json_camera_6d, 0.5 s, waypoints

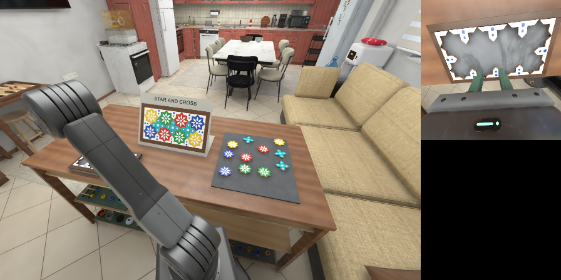R -553 77 770, -2 77 64, 97 16 -16, 34. Base. Camera 633, 0 -77 -64
{"arm": {"position": [-0.553, 0.077, 0.770], "rotation": [0.227, -0.622, 0.750, 0.974, 0.157, -0.164], "gripper": 0.034}, "base": [0.000, 0.000, 0.000]}

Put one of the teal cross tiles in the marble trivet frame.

{"arm": {"position": [-0.362, 0.077, 0.760], "rotation": [0.245, -0.619, 0.747, 0.970, 0.165, -0.181], "gripper": 0.034}, "base": [0.000, 0.000, 0.000]}
